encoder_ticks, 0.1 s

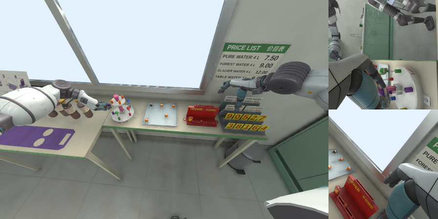R joints 61 95 -51 127 -117 44 -143, 569 -438 265, 10 1 -99, 98 15 10, 119, tips 21 -14 152, 30 130 154, 6 130 155. L joints 85 53 -77 69 138 -75 -154, 769 298 129, 47 -56 -69, 76 65 -1, 8, tips 22 -38 153, 24 -78 154, 9 -55 79. Torso joints 508. Base. Camera 175 -12 677, 67 -10 -74, -15 -99 0
2747,3132,1469,3497,720,2546,426,119,21,-14,152,30,130,154,6,130,155,3010,2650,1168,2839,3614,1197,291,8,22,-38,153,24,-78,154,9,-55,79,508,0,0,2048

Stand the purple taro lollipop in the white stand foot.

2747,3131,1469,3496,720,2546,426,119,21,-14,152,30,130,154,6,130,155,3005,2647,1169,2833,3613,1196,285,0,24,-47,150,25,-69,152,9,-55,79,508,0,0,2048
